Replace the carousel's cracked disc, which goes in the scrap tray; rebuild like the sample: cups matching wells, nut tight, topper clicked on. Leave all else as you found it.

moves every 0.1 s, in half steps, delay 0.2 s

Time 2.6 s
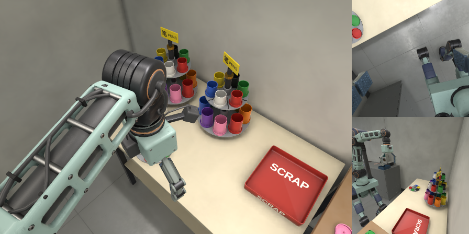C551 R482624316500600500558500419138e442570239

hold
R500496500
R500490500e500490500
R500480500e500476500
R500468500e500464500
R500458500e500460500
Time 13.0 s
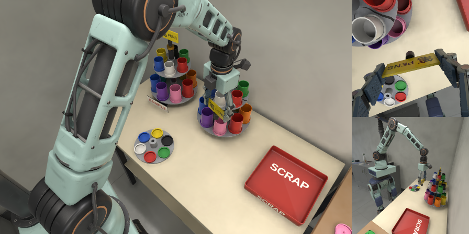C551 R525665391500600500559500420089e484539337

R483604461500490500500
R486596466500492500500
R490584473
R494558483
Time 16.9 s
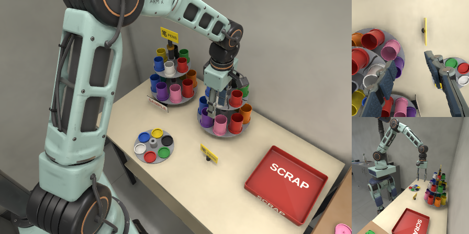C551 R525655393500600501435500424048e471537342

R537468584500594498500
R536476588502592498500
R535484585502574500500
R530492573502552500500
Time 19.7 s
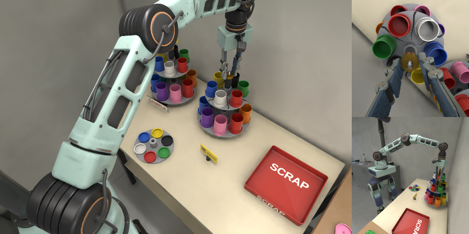C551 R539652428500600500416500446030e483566362

R502502502500388500500
R502502502500386500500
R505502503500386500500
R503502503500388500500
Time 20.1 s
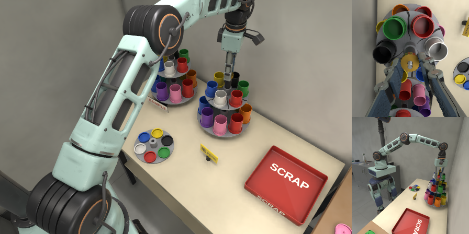C551 R539652428500600500485500401030e486565360

R503502503500388500500
R503502505500386500500
R503502505500386500500
R501502506500388500500
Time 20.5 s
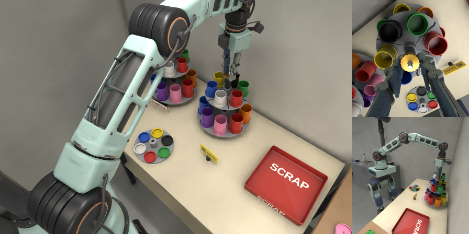C551 R539652427500600500565500424030e490564357

R501502506500386502500
R501502506502386502500
R499502506502386502500
R497502507502386502500
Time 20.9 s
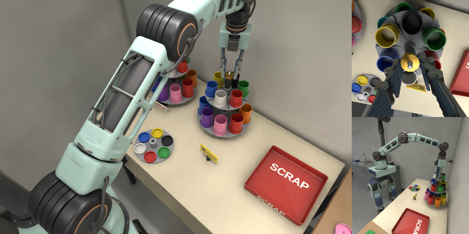C551 R539652427500600499599500487030e493565356

R497502507502386502500
R497502507500388502500
R495502507500388502500
R495502505500386502500
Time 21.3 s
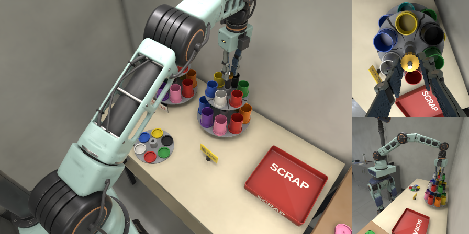C551 R540652427501600499568500574030e497565353

R495502505501384504500
R495502503501388504500
R495502503500392502515
R495502503500430502500
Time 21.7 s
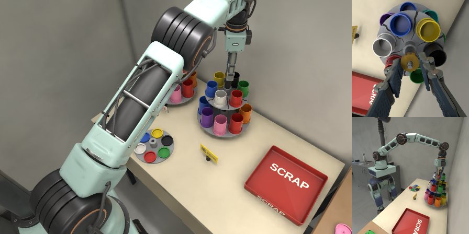C551 R540652427501600500490500599030e500566351

R497502503500470502500
R502502500500492500500
hold
hold
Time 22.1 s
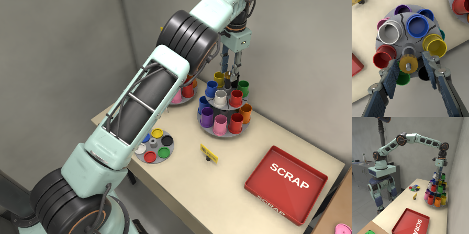C551 R539652428500600500449500586045e501567350

hold
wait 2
R500500500500550500500
R500500500500600500500
R500500500500620500500
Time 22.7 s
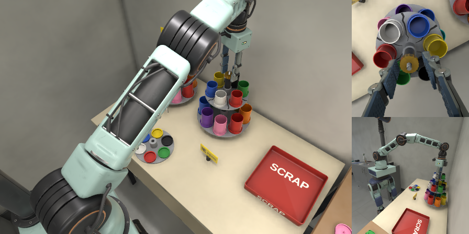C551 R539652428500600500448500586045e501567350

R500500500500620500500
R500500500500620500500
R500498500500618500500e477494515
R500498500500618500500
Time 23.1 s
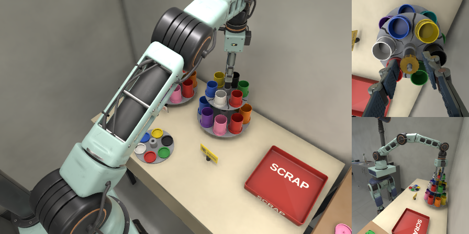C551 R539652428500600500527500596045e498565352

R500500500500618500500
R500502500498622500500
R500500500498620500500
R500500500500620500500
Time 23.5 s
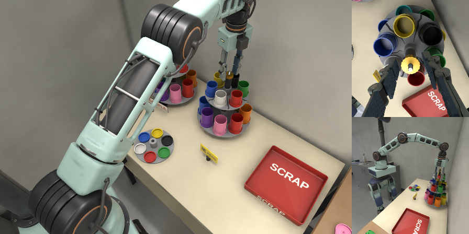C551 R539652428500600500596500530045e493565355

R500500498500618498500
R500500500500620498500
R500500500500618500500
R502500500500620500500
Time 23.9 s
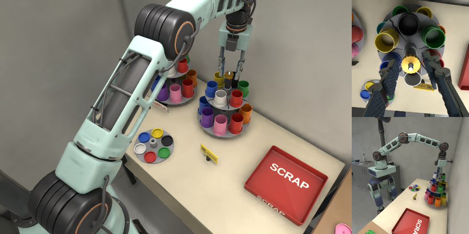C551 R539652428500600500588500453045e490564357

R502500500500618500500
R500500500500618500500
R500500500500618500500
R500500500500618498500
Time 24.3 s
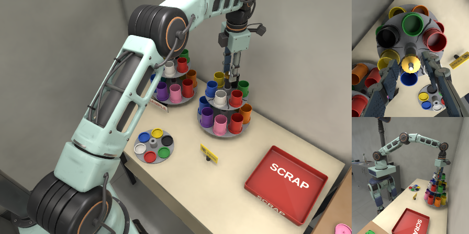C551 R539652428500600500507500400045e486565360

R500500500500618498500
R500500500500620500500
R500500500500618500500
R500500500500618500500
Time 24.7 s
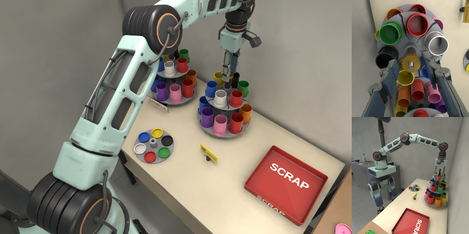C551 R539652428500600500427500432045e483566362

R500500500500612500473
R500500500500572500500
R500500500500530500500
R500500500500508500500
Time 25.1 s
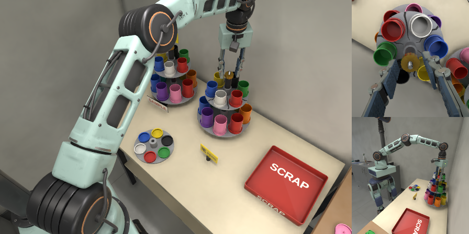C551 R539652428500600500400500509041e481568364

hold
hold
hold
hold
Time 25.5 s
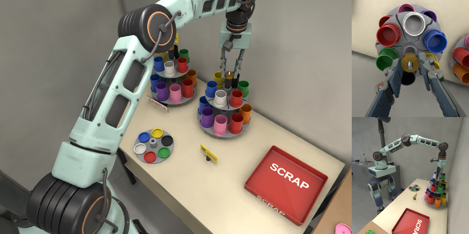C551 R539652428499600500401499516030e481568364

R500500500500450500500
R500500500500400500500
R502500500500382500500
R502500500500380500500
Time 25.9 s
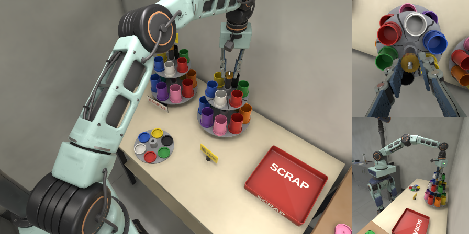C551 R539652428500600500400500491030e482567363

R502500500500382500500
R502500500500382500500
R502500502500380502500
R502500502500382502500
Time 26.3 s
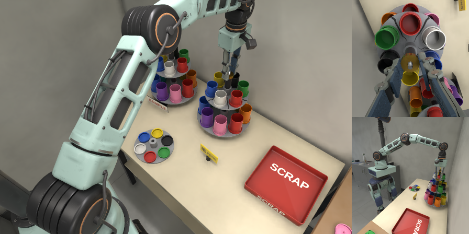C551 R539652428500600500436500423030e484566361

R502500502500382500500
R502502502500380500500
R502502502500380500500
R503502503500378502500e510502492
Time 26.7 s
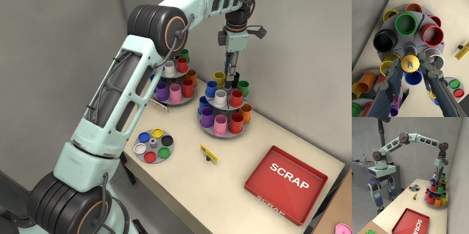C551 R539652427500600500530500405030e489564358

R501502504500382502500
R501502504500380500500
R501502504502380502500
R499502504502378502500
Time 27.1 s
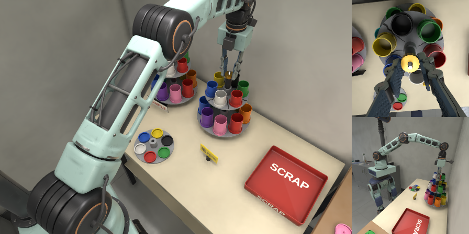C551 R539652427500600499589500454030e491565357

R499502504500380502500
R499502504500380502500
R497502505500382502500
R497502505500382502500
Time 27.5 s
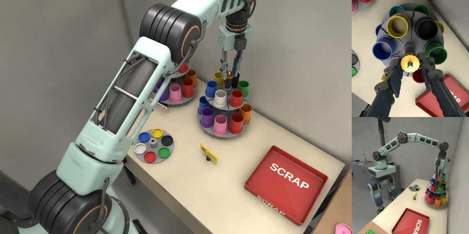C551 R539652427500600499586500551030e495565354

R497502505500382502500
R497502505500382502500
R497502503501380504500
R497502503500388502515
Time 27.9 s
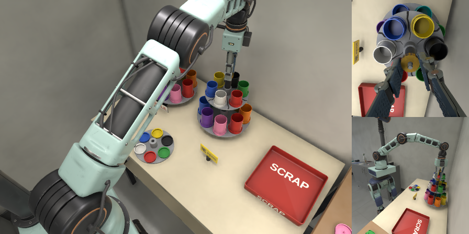C551 R540652427501600500514500599030e498565352

R497502503500426502500
R497502503500466502500
hold
hold
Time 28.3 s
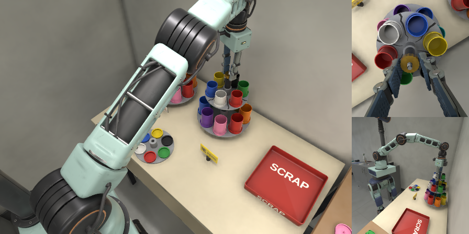C551 R539652428500600500449500586043e501566350

hold
hold
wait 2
R500500500500550500500
R500500500500600500500
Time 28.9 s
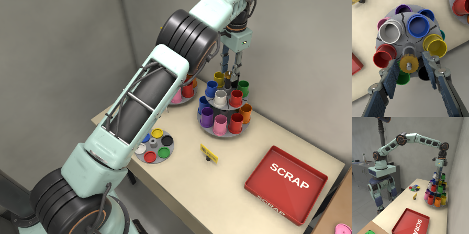C551 R539652428500600500448500586045e501566350

R498500500498616500500
R500500500498618500500
R502500500500620498500
R500498500500620498500
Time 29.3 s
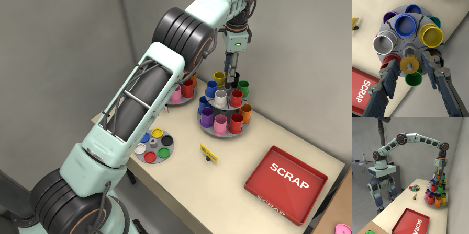C551 R539652428500600500504500600045e499566352

R498498500500620500500
R500500500500618500500
R502500500500620500500
R500500500500620500500
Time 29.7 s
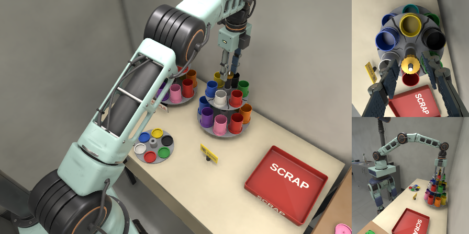C551 R539652428500600500581500559045e495565354

R500500500500620500500
R500500500498618500500
R500500500498618500500
R502502500500618498500
